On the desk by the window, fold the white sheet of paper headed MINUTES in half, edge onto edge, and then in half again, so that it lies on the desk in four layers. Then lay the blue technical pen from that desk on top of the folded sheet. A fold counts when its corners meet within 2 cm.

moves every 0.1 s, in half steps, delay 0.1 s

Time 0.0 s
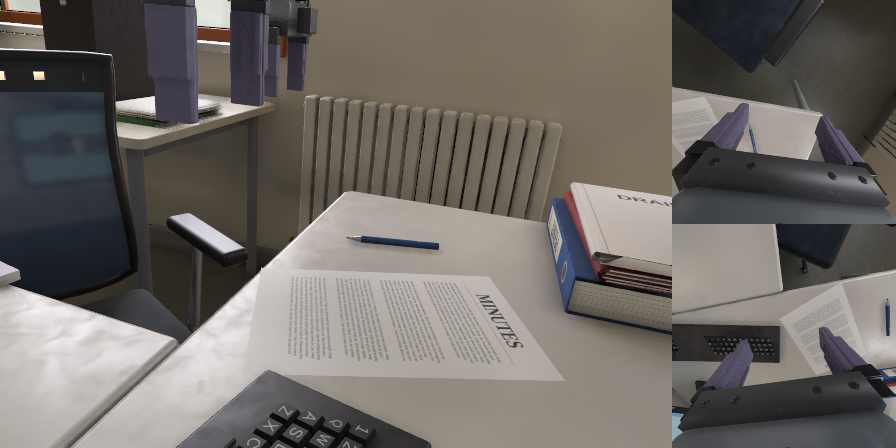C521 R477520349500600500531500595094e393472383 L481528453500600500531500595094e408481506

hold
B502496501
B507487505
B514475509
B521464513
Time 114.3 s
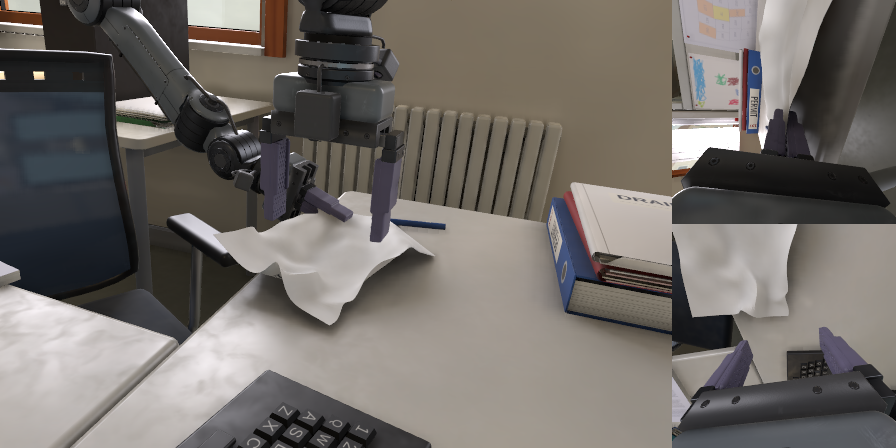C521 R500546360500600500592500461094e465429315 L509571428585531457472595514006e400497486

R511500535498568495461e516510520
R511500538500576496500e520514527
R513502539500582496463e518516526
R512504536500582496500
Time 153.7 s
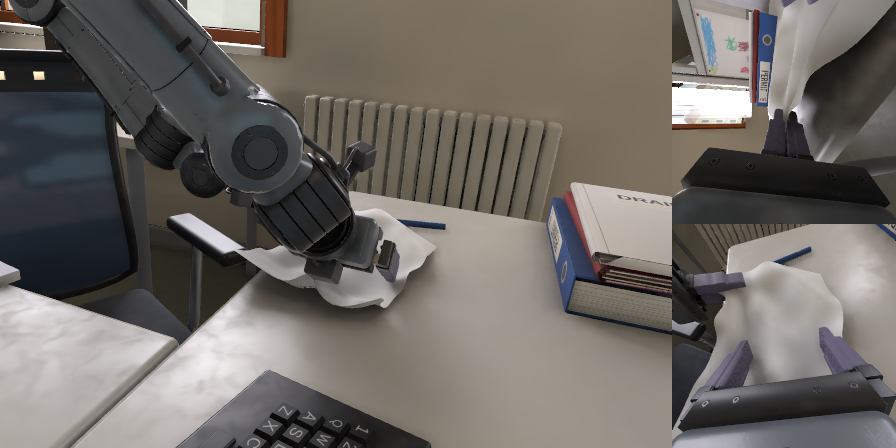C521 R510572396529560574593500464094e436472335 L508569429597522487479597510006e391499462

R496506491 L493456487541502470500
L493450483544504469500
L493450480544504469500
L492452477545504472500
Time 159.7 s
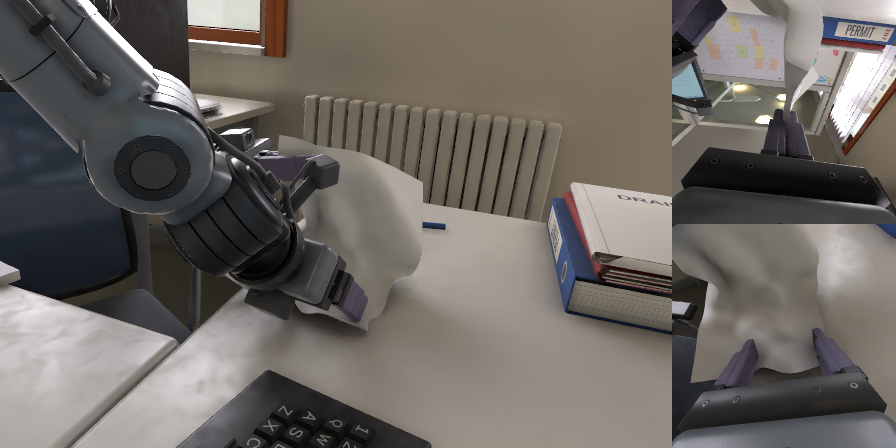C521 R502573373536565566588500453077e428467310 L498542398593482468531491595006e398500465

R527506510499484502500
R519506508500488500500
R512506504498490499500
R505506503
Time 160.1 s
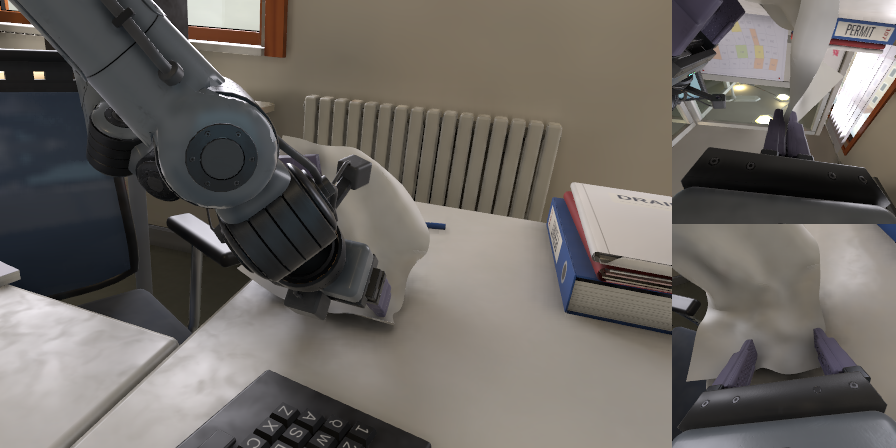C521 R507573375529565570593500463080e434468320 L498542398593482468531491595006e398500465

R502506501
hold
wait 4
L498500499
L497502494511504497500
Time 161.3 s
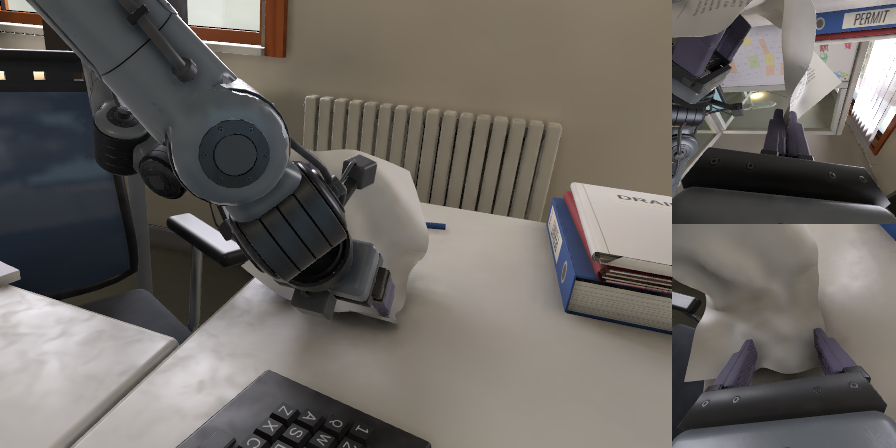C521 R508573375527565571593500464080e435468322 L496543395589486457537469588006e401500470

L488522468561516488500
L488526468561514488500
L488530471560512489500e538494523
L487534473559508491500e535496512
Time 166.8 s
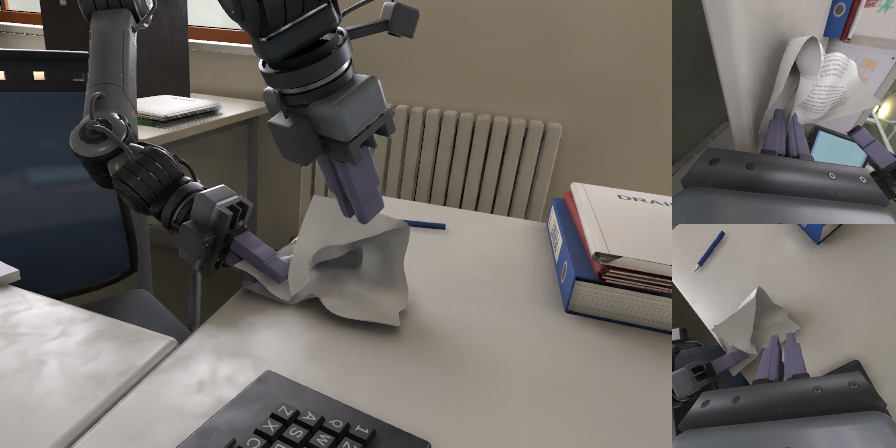C521 R509542361538587532565499424009e434442295 L489572378582536456532407483006e414498463

R499476547497532501527
R499476556499538502500
R497480560501540503507
R495490563499542506500
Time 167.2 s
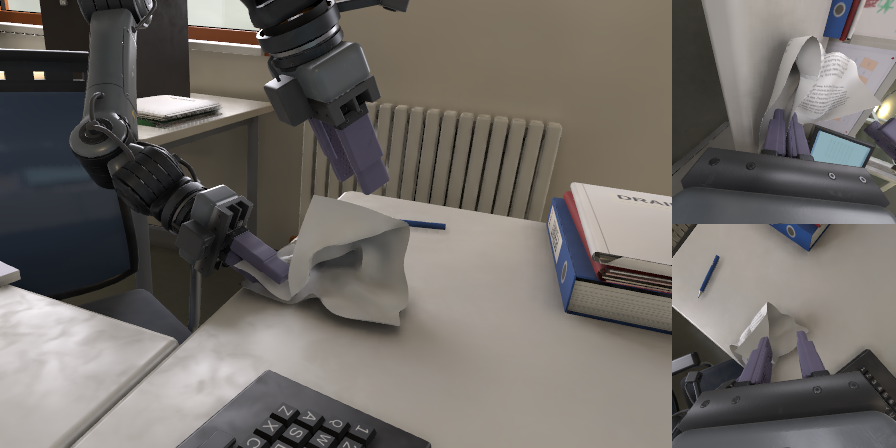C521 R508537371544587522546499411036e437443300 L489572378582536456532407483006e414498463

R496496566500546509504
R496502575500554509500
R494506579500558509503
R491510575499554506500
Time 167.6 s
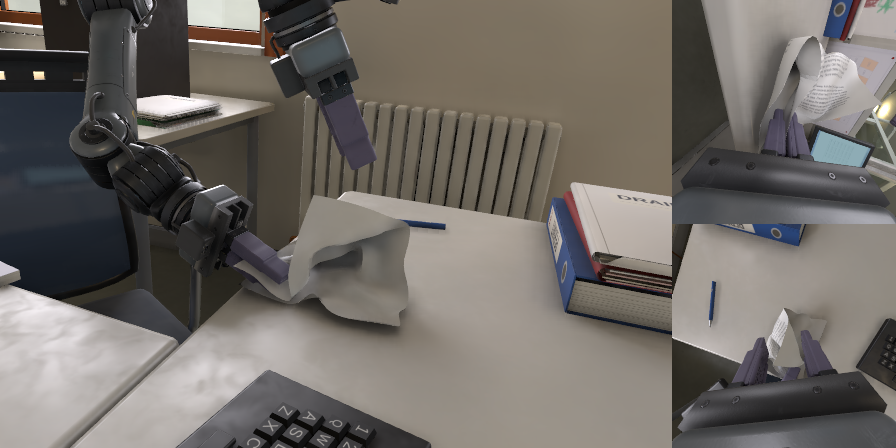C521 R508535385544590506512501401047e445449316 L489572378582536456532407483006e414498463

R492514561498546504500
R493524537498528504500
R497538514499512502500
R498554499500504500500
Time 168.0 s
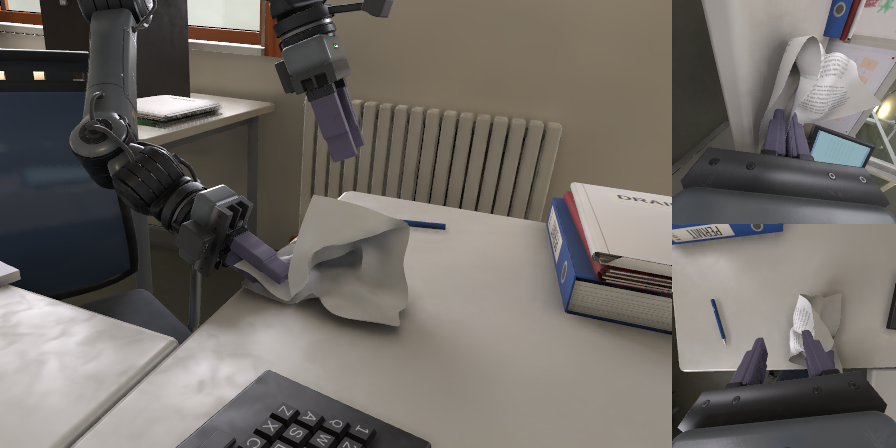C521 R506539399540591491479500402050e449456338 L489572378582536456532407483006e414498463

R497562496
R497554496
R497538494
R499516486
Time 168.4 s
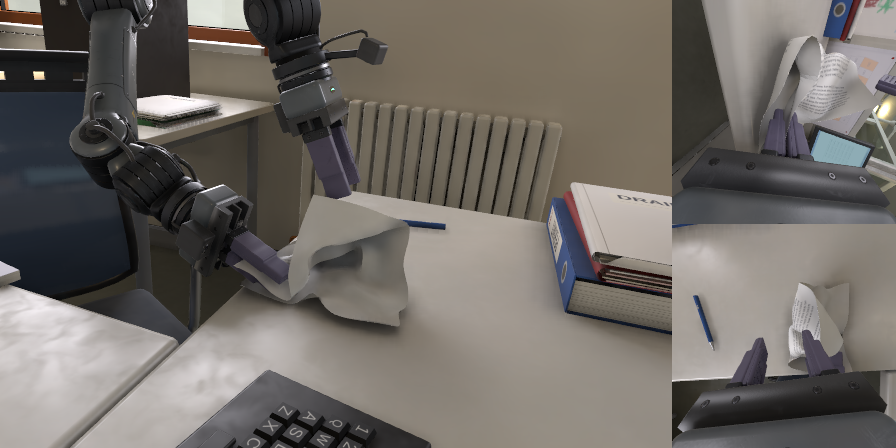C521 R506551398540591490477500403050e447460340 L489572378582536456532407483006e414498463

R501502478
R504496468
R506496460
R510496456
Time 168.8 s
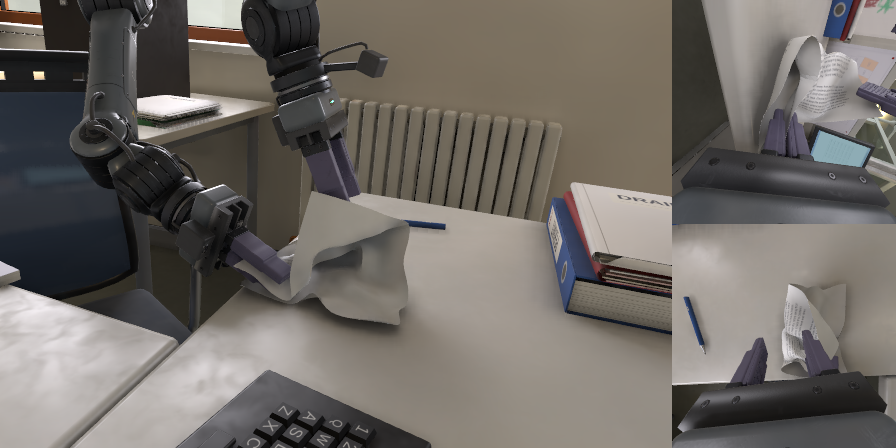C521 R506552394540591490477500403050e446460337 L489572378582536456532407483006e414498463

R514498453
R518504458
R523510467
R522512476
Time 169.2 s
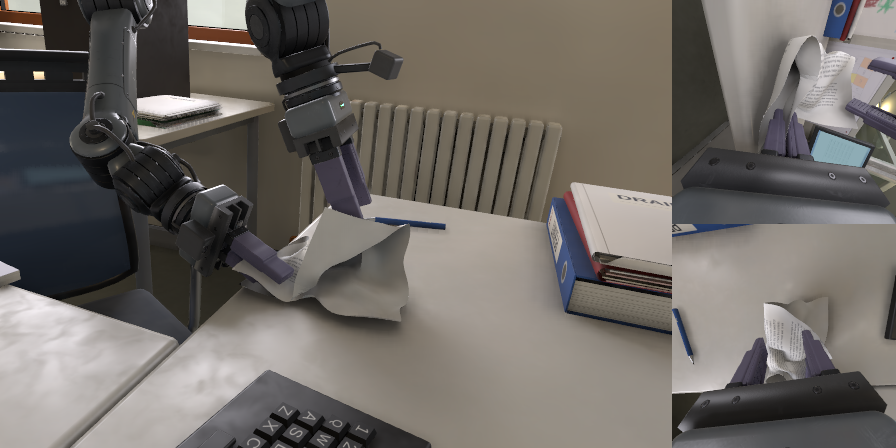C521 R509552384540591491477500403050e446458330 L489572378582536456532407483006e414498463

R518510483
R509504491
hold
R500500500
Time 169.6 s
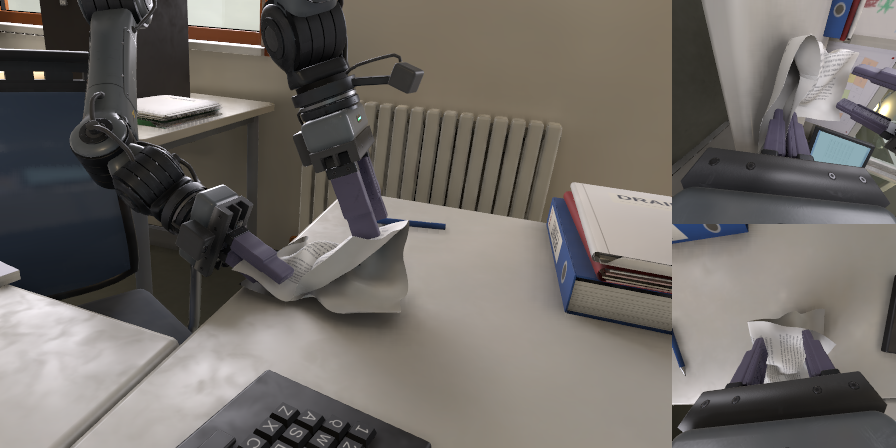C521 R513554380540591491477500403050e446458330 L489572378582536456532407483006e414498463

hold
R500502500500500500503
R500508500
R503516499500498500510
R505524498500496500500
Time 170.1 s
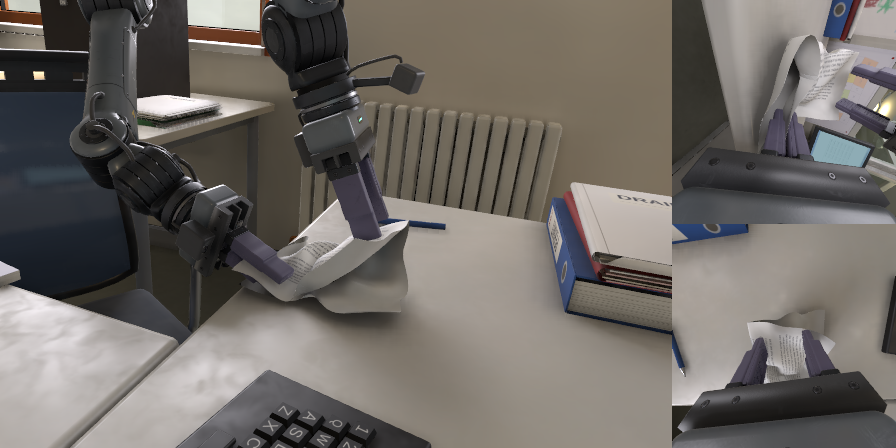C521 R514555380540591491477500403050e446458330 L489572378582536456532407483006e414498463

R507532499500494500510
R507536499500492500500
R508538502500492500512
R507538504500494500500
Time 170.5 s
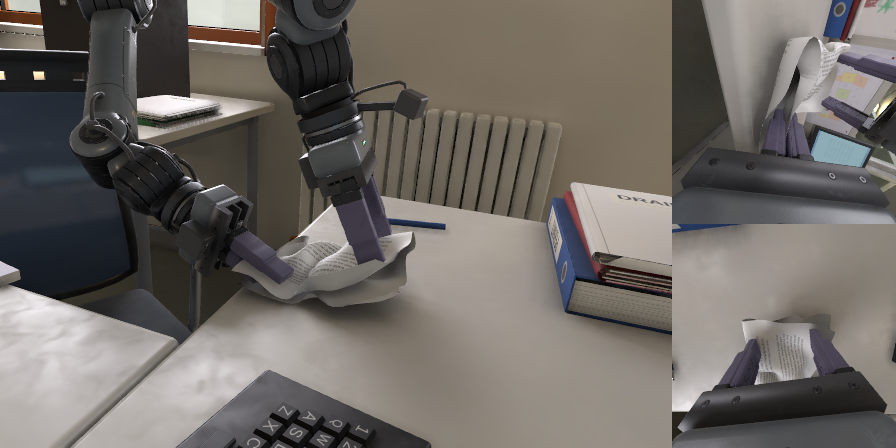C521 R515561379540591492482500402069e445460333 L489572378582536456532407483006e414498463

R508536507500494500509
R508536507500492500500
R506536506500492500504
R502530501500494500500
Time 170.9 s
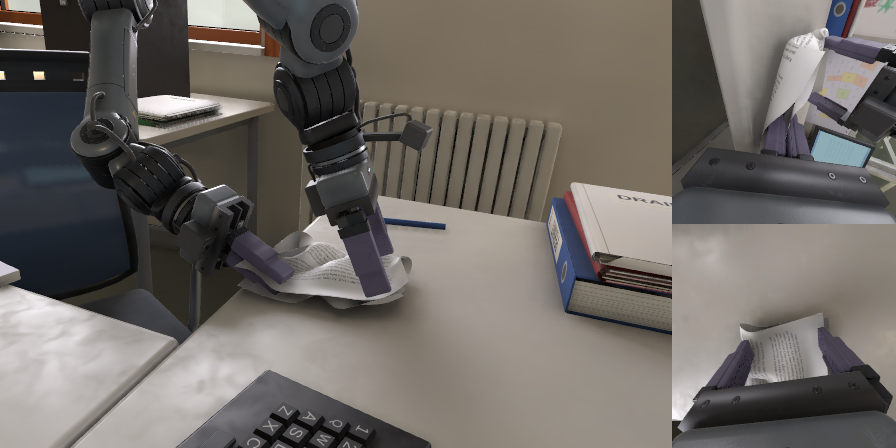C521 R518569381541591495487500401090e445463339 L490572378582536456532407483006e414498463

R501524498498496499500
R505520496496496498500
R510514494497494496500
R514510491498494495500
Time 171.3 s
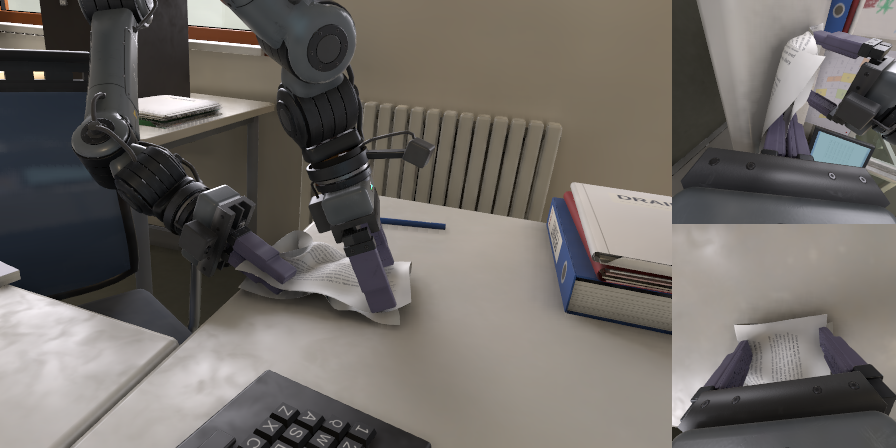C521 R519573381541591497492500400094e444464342 L490572378582536456532407483006e415498462

R515506490498494495500
R510506490
hold
hold
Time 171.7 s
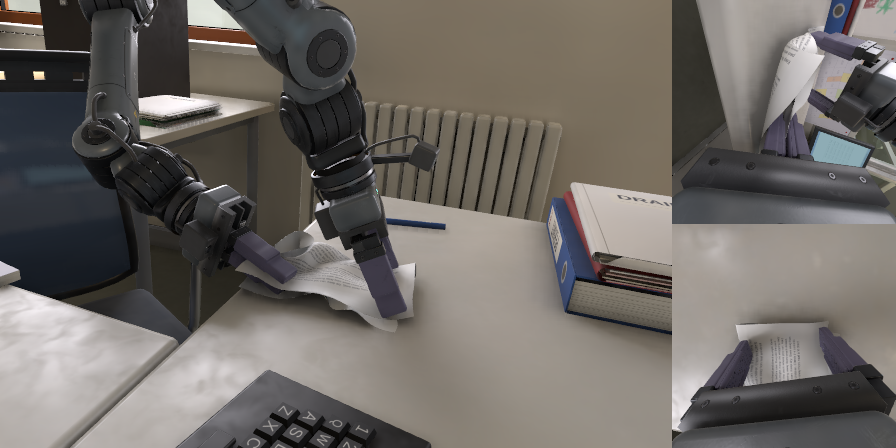C521 R521573380543590499497501400094e444464342 L490572378582536456532407483006e415498462

hold
hold
hold
hold
hold
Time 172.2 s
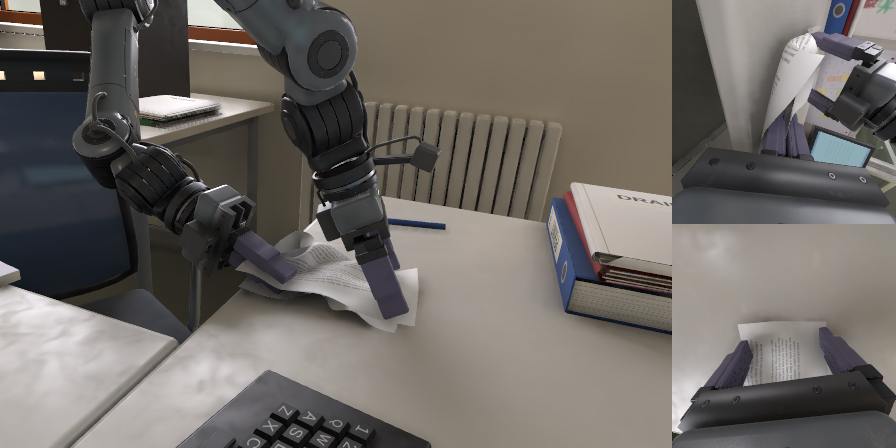C521 R521573380544590499497501400094e444464342 L490572378582536456532407483006e415498463

hold
R493494501
R486482504498500499496
R486464504499498502500
R490448506501494503490
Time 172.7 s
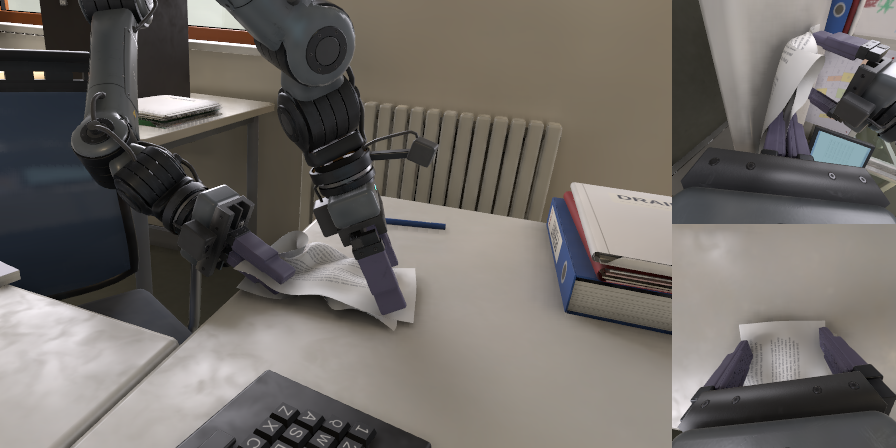C521 R520572380544590498496500400094e445463340 L490572378582536456532407483006e414498463

R492440507500486504491e516458458
R489442512500476504483
R486444522501464503500
R481448526501452503485
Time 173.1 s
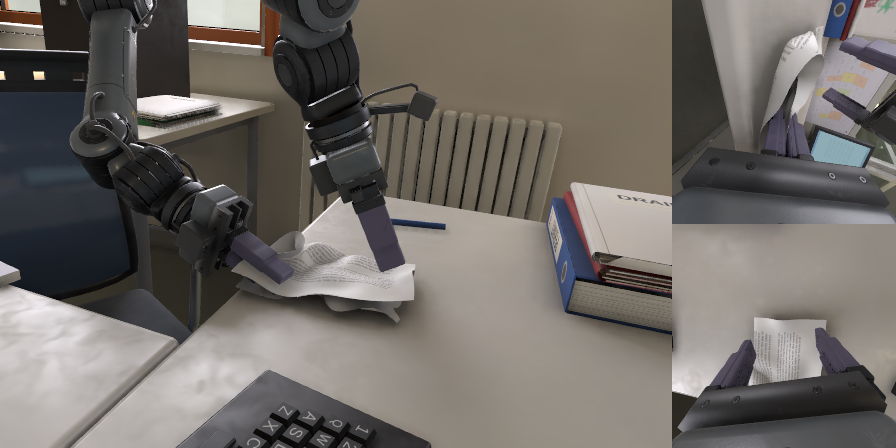C521 R518559382542591503507500400084e448455331 L489572378582536456532407483006e414498463

R481454526499446502500
R481460526497442501488
R479466527497436501500
R478470524496432500493
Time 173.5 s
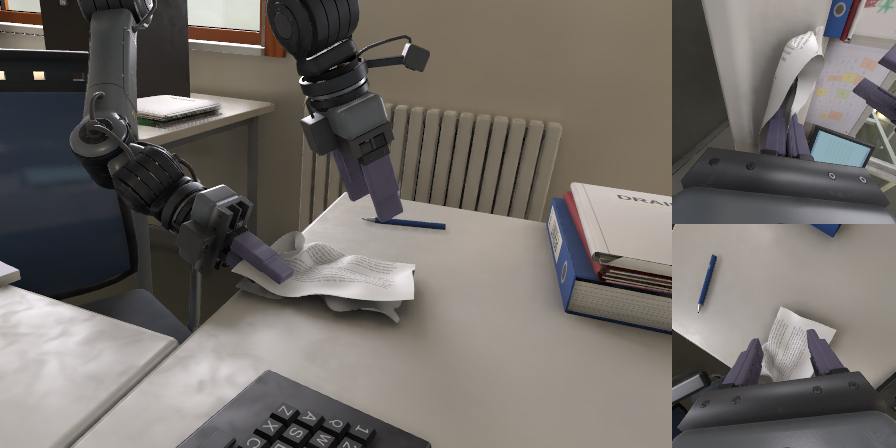C521 R514549388537591518546499411060e450446324 L489572378582536456532407483006e414498463

R475476521496430498500
R476482519497432496497
R481488515497444496500
R484492512499456497500
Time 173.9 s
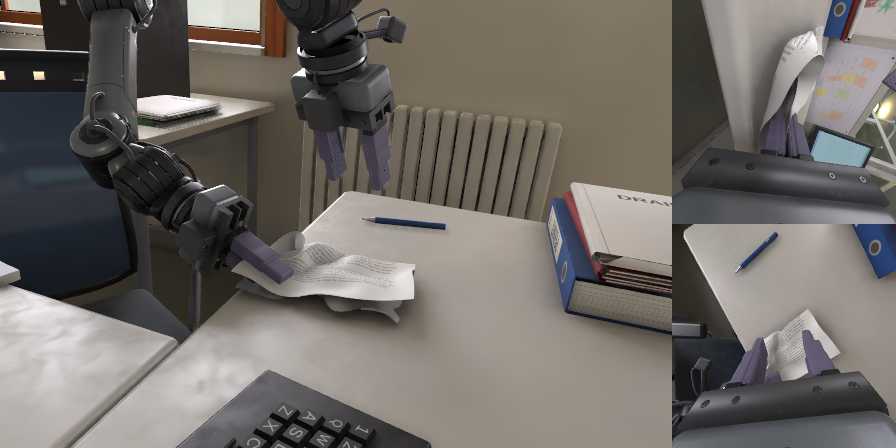C521 R509543393525592532584496446050e452438322 L489572378582536456532407483006e414498463

R492496507501476498500
hold
R500500500500500500500
hold
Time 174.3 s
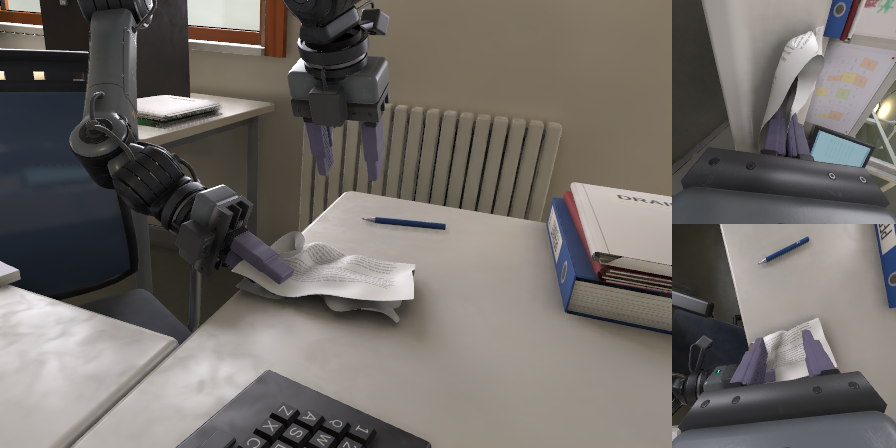C521 R507542394520591536593494464050e453436323 L489572378582536456532407483006e414498463

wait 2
R498512504498498504491
R497526505495496504478
R495538509494496506500
R495548509494496506469
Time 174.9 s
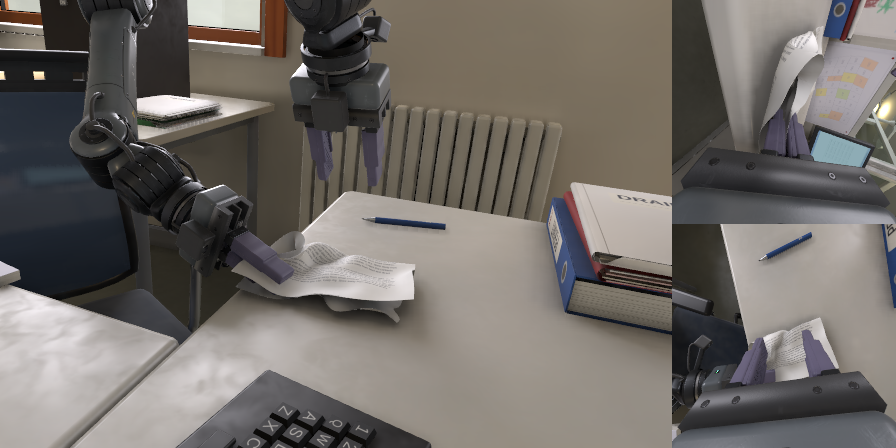C521 R507545395517592535594495466050e454437325 L489572378582536456532407483006e414498463

R495556509496496507500
R498560508497498505492
R500562509
R498564508501500503500
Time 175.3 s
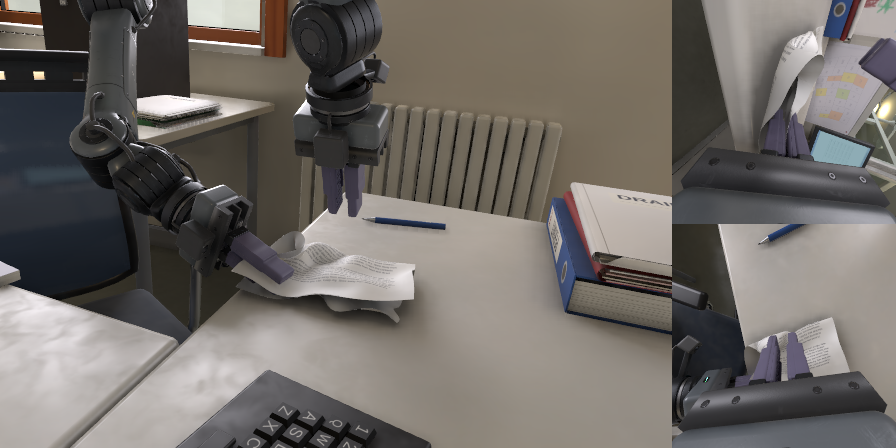C521 R506557397512594532595499468014e454444335 L489572378582536456532407483006e414498463

R497560505
R497552505500500500506
R497542505
R496536500498500499515
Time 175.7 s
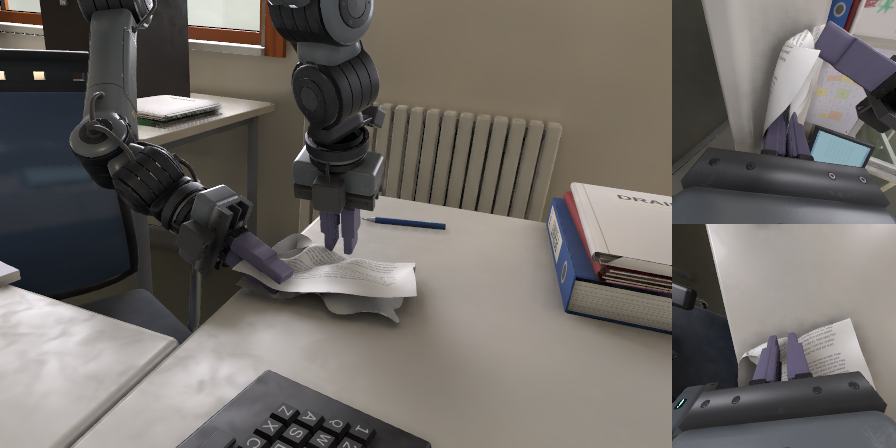C521 R506569399511594533595500469014e451454344 L489572378582536456532407483006e414498463

R494528494
R493518496498500499532
R488514501
R485512503499500502525
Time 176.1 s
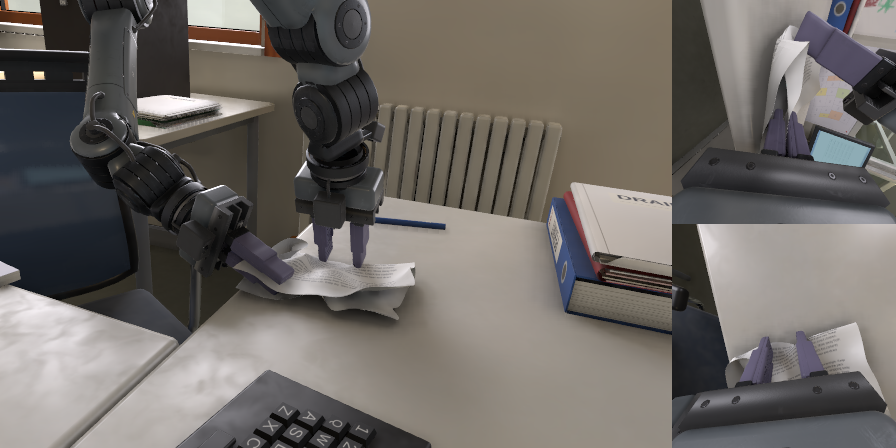C521 R507573399512594533595499469042e450457348 L489572378582536456532407483006e414498463

R483512502
R481512501499500502524
R479510500
R480510503499498502514
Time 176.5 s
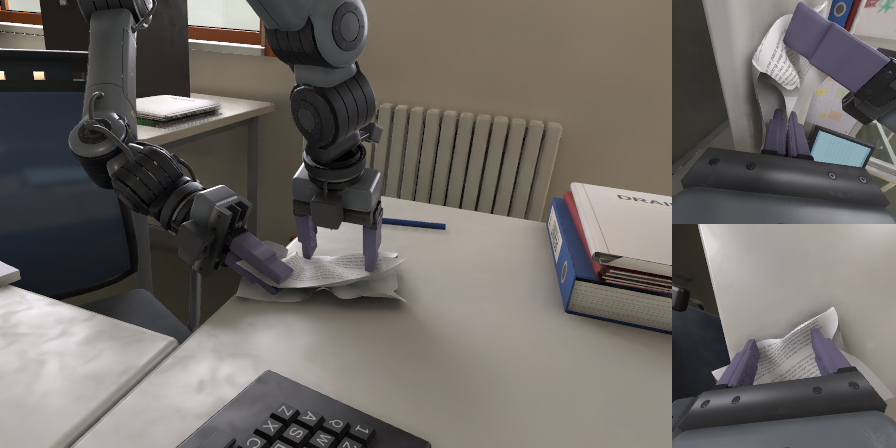C521 R506573399511594533595500468080e449457348 L489572378582537456532407483006e414498463

R482510504
R482510504
R485510503498500499500
hold
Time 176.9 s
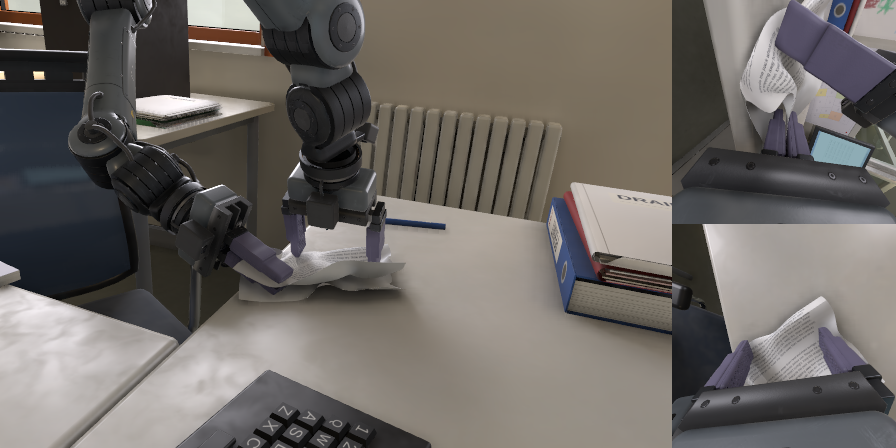C521 R504573400511594533595500469093e450457347 L489572378582537456532407483006e414498463

R487510502
hold
hold
R494510499500506500500
R501510494500512500500
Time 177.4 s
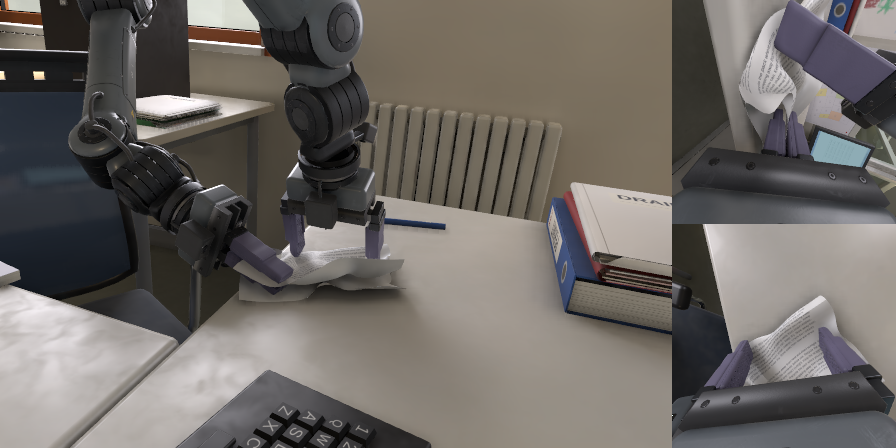C521 R504573400511594532595500468093e450457347 L489572378582537456532407483006e414498463

R508510489498520499500
R517508484498526499500
R522508480499532497500
R522506476499534497500
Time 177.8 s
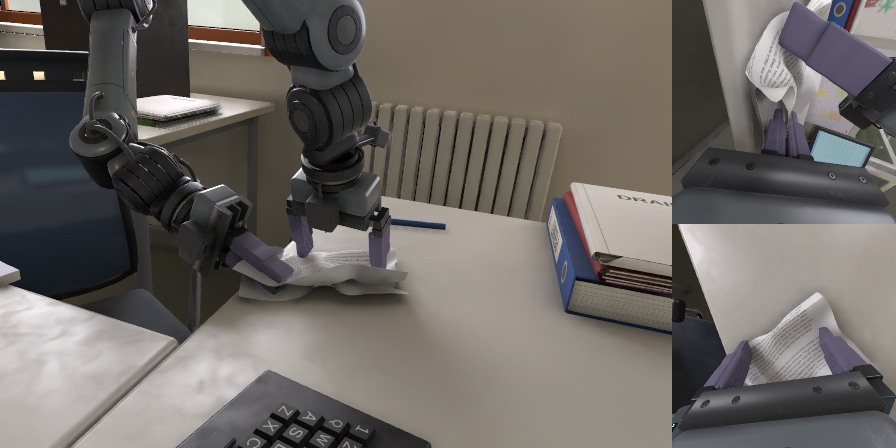C521 R507574397515594531589501454094e449458346 L489572378582536456532407483006e414498463

R519506474499534497500
R517506473497532496500
R512506477497526496500
R510506482498520499500
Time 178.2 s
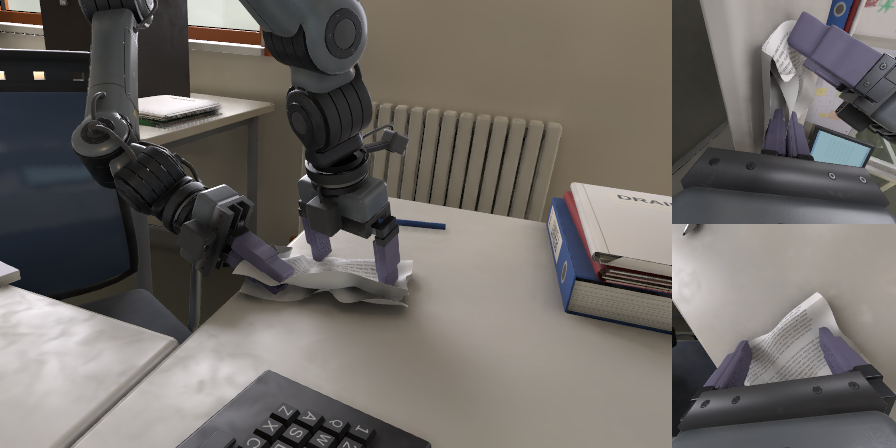C521 R511574393522594526576501435094e448459343 L490572378582536456532407483006e415498463

R506506489
R503506495
hold
hold
R499494497
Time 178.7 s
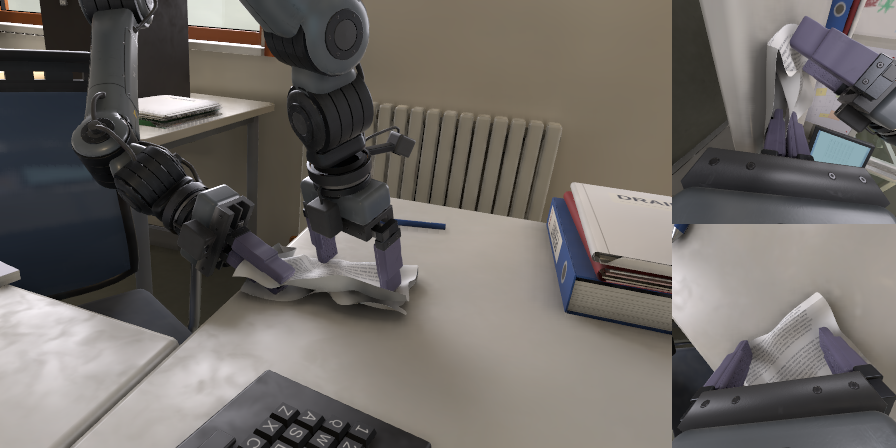C521 R512574391523594525572501431094e448459343 L490572378582536456532407483006e415498463

R496478500499502497496
R496460500
R498448499498502499479
R500442496498506499500
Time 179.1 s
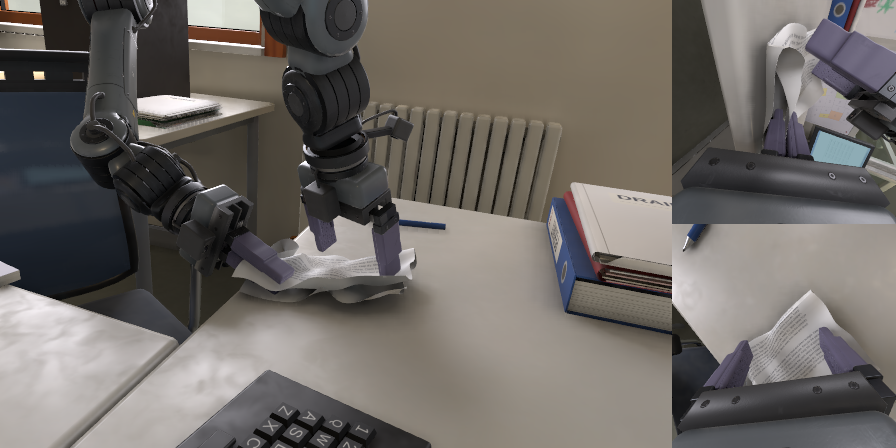C521 R511568391524594524572500430094e449456338 L489572378582536456532407483006e414498463

R502442492500512500460
R500446484500518500460
R500450484500524500460
R495458484502528501460
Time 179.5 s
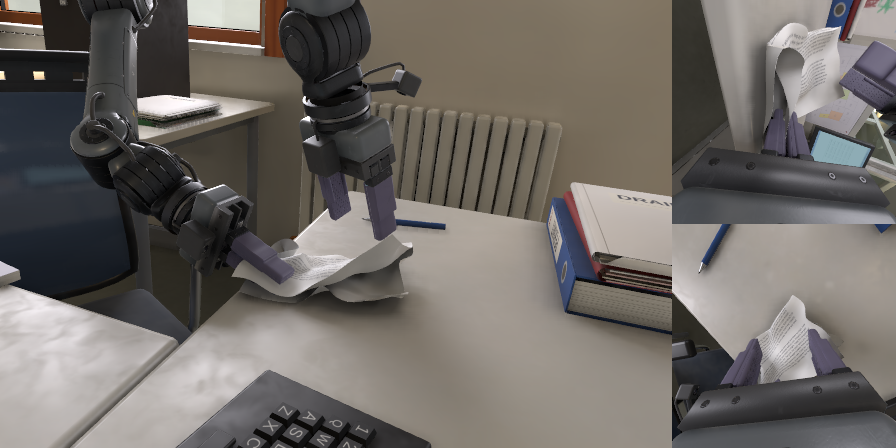C521 R511555389527594521564499423058e450449329 L489572378582537456532407483006e414498463

R491468484502528501460
R488478484500524500460
R489484487500518500460
R494492494500510500460
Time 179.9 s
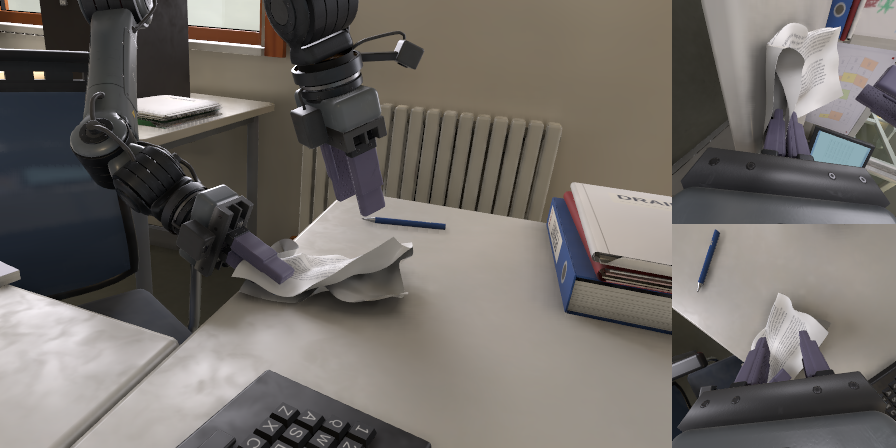C521 R509549385530594516548500412036e449446322 L489572378582536456532407483006e414498463

R499498497500504500472
R499502502500500500500
R497502501
hold
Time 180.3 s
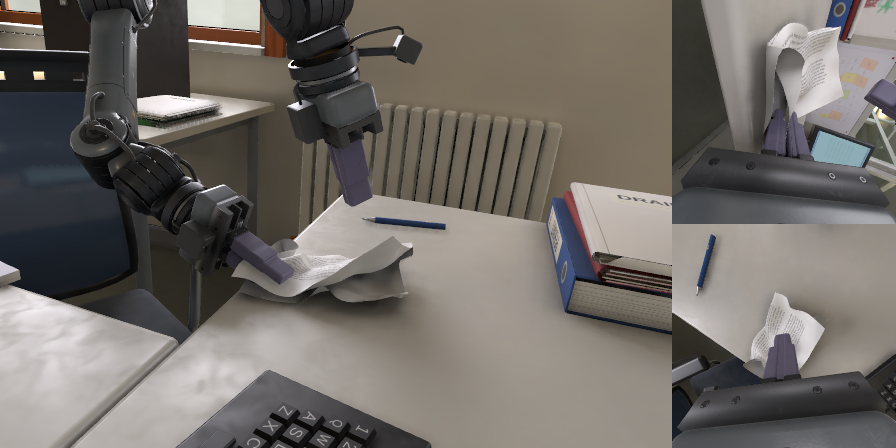C521 R509548385531594515545500411000e449446321 L489572378582536456532407483006e414498463

hold
hold
R497504505499484502512
R494508511496466503531
R494512515495452504500
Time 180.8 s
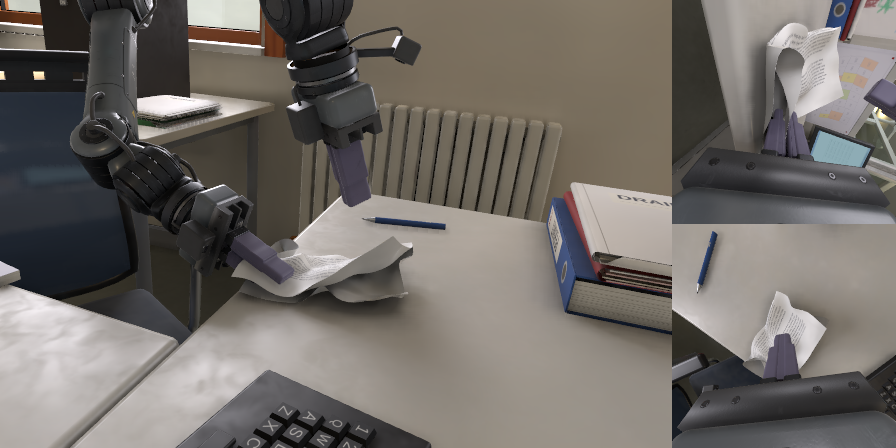C521 R509548385530594516549500413000e449446321 L489572378582536456532407483006e414498463

R493520517495442504540e518484530
R494526519496440503536
R493532517496442503533
R491540516496446503500
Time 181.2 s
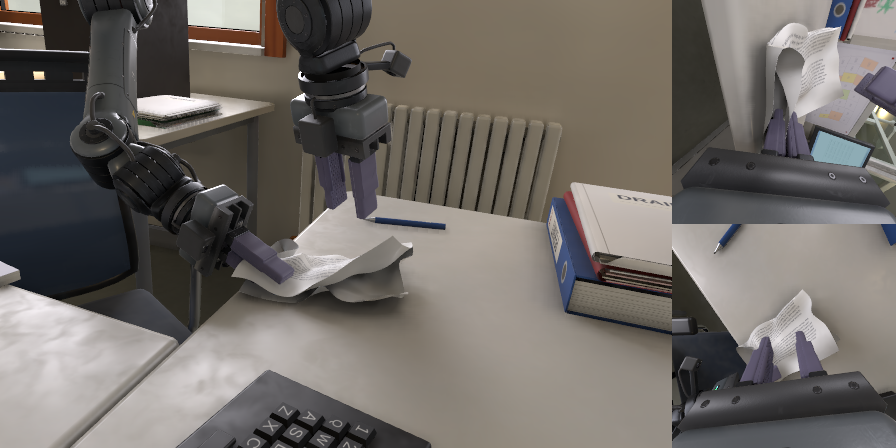C521 R508552389519595523580499440041e452443327 L489572378582536456532407483006e414498463

R494548515496452503511
R496556512496462503500
R496560507496472503503
R498554504497486501500
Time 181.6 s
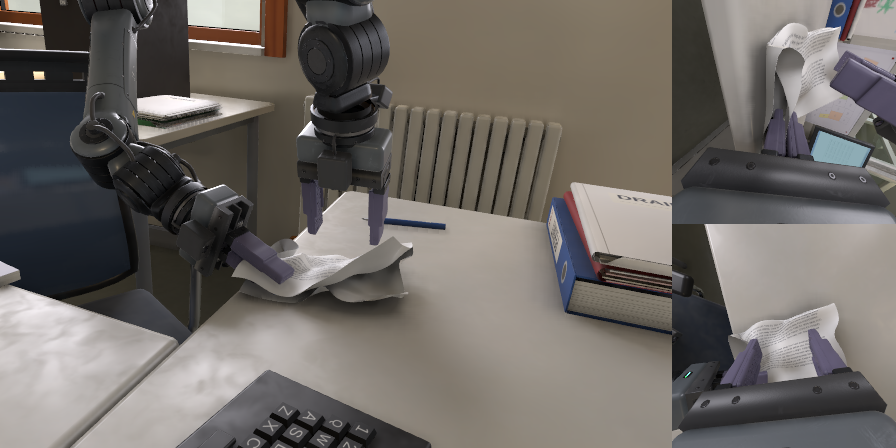C521 R506563392508596526596499473066e453448340 L489572378582536456532407483006e414498463

R499548502
R498538499500500500500
R497526501 L500504500501500503518
R495518502 L503492499
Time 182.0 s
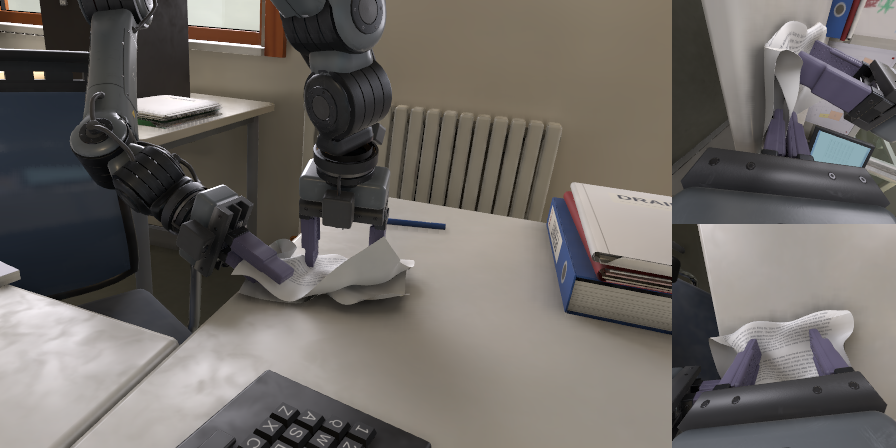C521 R507573392506597525598500479069e450455350 L489572378582537456532407483006e414498463

L505480498
L505480496
L501488498
L488494505
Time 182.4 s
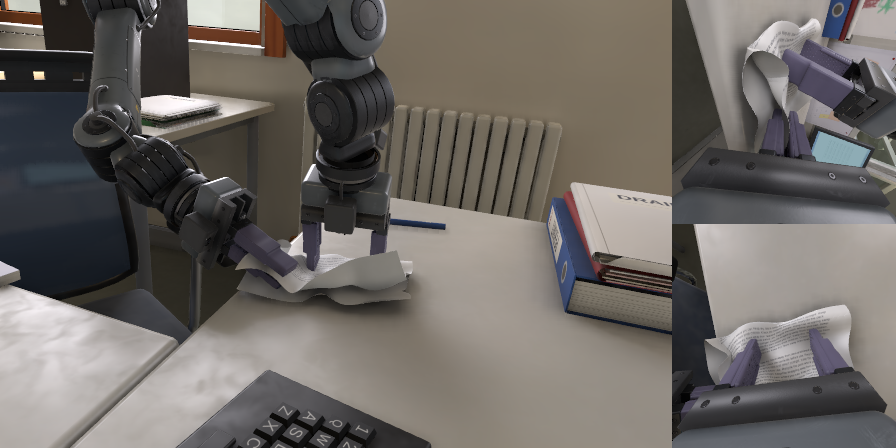C521 R507574392505597525598500479069e450457352 L490569378582538456533407482016e415498465

L473494513
L456490519
L445486527
L440484531
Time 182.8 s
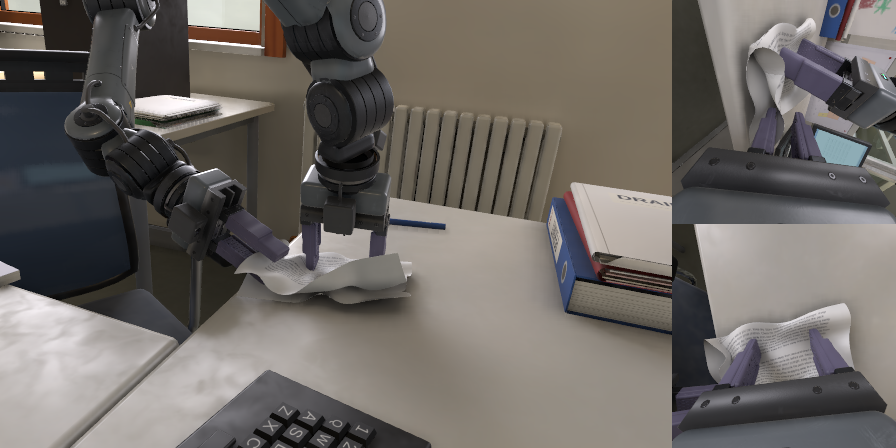C521 R507574392505597526598500479069e450457352 L485567380582538456533407482024e413499470

L441486529
L455488521
L469492515e492498519
L483496507
